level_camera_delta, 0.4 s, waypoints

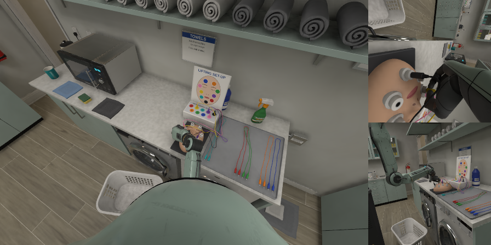R -1 808 548, 30 56 77, -95 16 26, 0, tips 21 44 129, 25 68 132, 8 53 81, -13 50 71. Base. Camera 911, 0 80 61, 100 0 0

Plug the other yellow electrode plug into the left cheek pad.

R505455487492501506506t502494500i499506498m500500509r500498507
